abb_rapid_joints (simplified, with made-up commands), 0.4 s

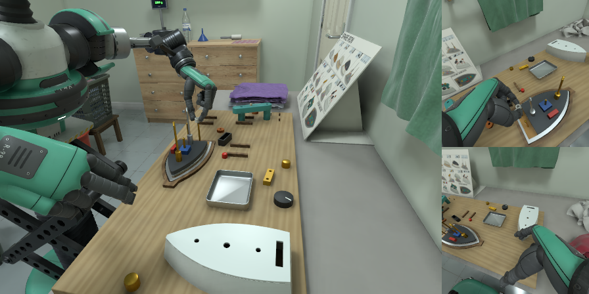R joints 144 105 -120 125 -76 67 -144, 418 -288 153, -17 57 -80, 98 2 -20, 96, tips 15 -9 124, 24 102 126, 7 103 125, -10 40 66, -21 39 60. L joints 88 64 -75 133 63 -60 71, 461 77 110, -6 -37 -93, -99 17 0, 2, tips 15 -34 124, 16 -58 125, 6 -45 64, -10 -43 57, -22 -41 52. Torso joints 174. Base. Camera 669 -533 364, -21 85 -48, 98 21 -4
T_ROB_R: MoveAbsJ [144.0,104.9,-119.6,125.4,-75.9,67.1,-144.1], v10, fine, tool0;
T_ROB_R: g_MoveTo 96.0;
T_ROB_R: Set_thumb [15.0,-9.1,124.0];
T_ROB_R: Set_index [23.5,101.6,125.7];
T_ROB_R: Set_middle [6.5,102.9,125.5];
T_ROB_R: Set_ring [-9.6,39.9,66.0];
T_ROB_R: Set_little [-21.0,38.8,59.7];
T_ROB_L: MoveAbsJ [87.9,64.4,-74.8,133.1,62.7,-60.1,71.0], v10, fine, tool0;
T_ROB_L: g_MoveTo 2.5;
T_ROB_L: Set_thumb [15.0,-33.8,124.1];
T_ROB_L: Set_index [15.9,-57.9,124.9];
T_ROB_L: Set_middle [6.5,-44.7,63.8];
T_ROB_L: Set_ring [-10.0,-42.8,57.2];
T_ROB_L: Set_little [-21.6,-41.3,51.8];
Set_torso [173.8];
Set_base [0.0,0.0,0.0];

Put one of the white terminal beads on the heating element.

T_ROB_R: Set_thumb [15.0,-9.2,124.2];
T_ROB_R: Set_index [23.6,103.5,125.7];
T_ROB_R: Set_middle [6.5,103.1,125.5];
T_ROB_R: Set_ring [-9.7,39.9,65.5];
T_ROB_R: Set_little [-20.8,38.8,59.7];
T_ROB_L: MoveAbsJ [87.3,65.0,-74.7,132.5,63.6,-58.7,70.2], v10, fine, tool0;
T_ROB_L: g_MoveTo 0.0;
T_ROB_L: Set_thumb [16.0,-37.8,123.1];
T_ROB_L: Set_index [16.9,-52.9,122.9];
T_ROB_L: Set_middle [6.4,-43.8,66.2];
T_ROB_L: Set_ring [-10.0,-41.7,59.2];
T_ROB_L: Set_little [-20.9,-40.4,53.2];
Set_base [-0.1,0.1,0.0];
